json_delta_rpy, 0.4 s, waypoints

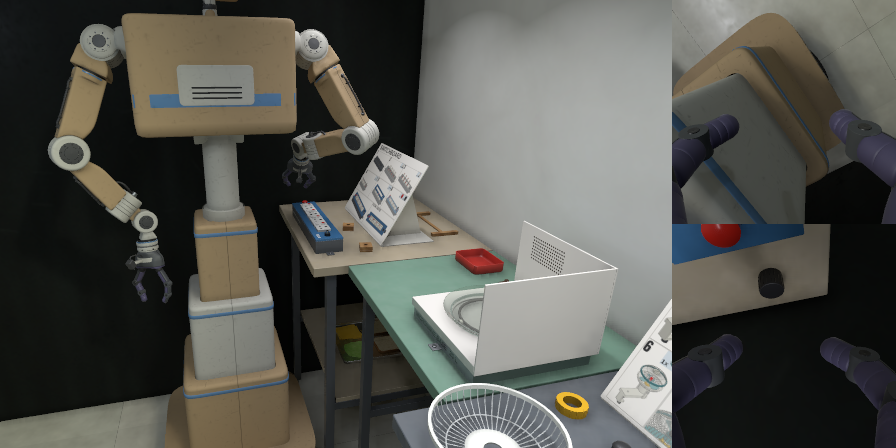R 333 -296 977, 63 -2 -77, 20 97 14, 50, tips 0 -35 145, 0 32 148. L -56 224 755, -18 -2 -98, 53 84 -11, 58, tips 0 38 146, 0 -37 147. Base. Camera -1436 48 1454, 91 -26 -34, -27 -96 1

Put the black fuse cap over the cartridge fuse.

{"right": {"position": {"x": 36.3, "y": -9.8, "z": -5.0}, "rotation": {"roll": -0.4, "pitch": 16.7, "yaw": 0.2}, "grip": 0.38, "thumb": {"thumb_x": 0.0, "thumb_y": 2.3, "thumb_z": 1.0}, "index": {"index_x": 0.0, "index_y": 0.0, "index_z": -0.9}}, "left": {"position": {"x": 0.5, "y": -0.3, "z": 0.1}, "grip": 0.47, "thumb": {"thumb_x": 0.0, "thumb_y": 0.6, "thumb_z": -0.5}, "index": {"index_x": 0.0, "index_y": -1.1, "index_z": 0.0}}, "base": {"forward": 0.2, "left": 0.0, "turn_left": 0.0}}
